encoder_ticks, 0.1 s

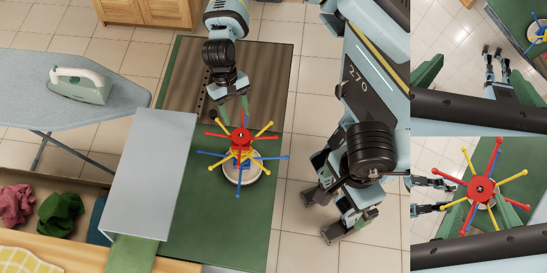R joints 126 33 -115 94 131 -61 133, 467 -88 299, -2 44 -90, 100 9 2, 55. L joints -12 145 39 83 140 -99 26, 400 313 521, 0 0 -100, 0 -100 0, 110. Torso joints 516. Base. Camera 698 519 1323, -10 -49 -87, -93 37 -10
3483,2423,743,3120,3542,1352,3559,55,1914,3695,2489,2996,3640,917,2349,110,516,0,0,2048

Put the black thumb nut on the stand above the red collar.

3431,2442,766,3061,3527,1218,3311,55,1915,3695,2489,2997,3639,917,2350,110,515,0,0,2048
